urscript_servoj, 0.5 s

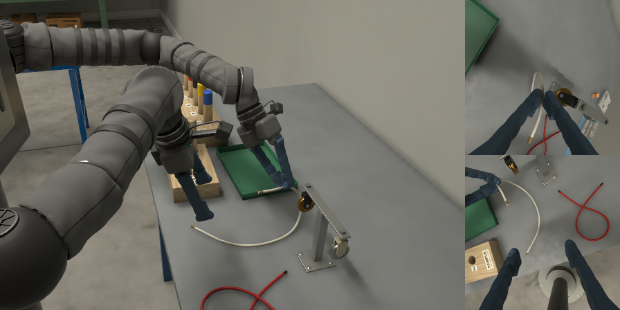R joints 94 37 -86 116 -129 96 -131, 517 -70 1032, 30 19 -94, 6 -98 -18, 80. L joints 81 30 -84 86 89 -70 121, 700 61 966, 46 -32 -83, 54 -63 55, 4. Camera 554 -746 1556, 2 84 -54, 100 -1 2
servoj([1.6330, 0.6485, -1.5010, 2.0252, -2.2485, 1.6744, -2.2811]) # right
rq_move(91) # right
servoj([1.4168, 0.5227, -1.4583, 1.4937, 1.5450, -1.2180, 2.1090]) # left
rq_move(247) # left

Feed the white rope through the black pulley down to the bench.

servoj([1.3860, 0.6095, -1.4472, 1.8428, -2.5329, 1.1912, -2.2388]) # right
servoj([1.2852, 0.4066, -1.2248, 1.0260, 1.7281, -0.9037, 1.3386]) # left
rq_move(254) # left
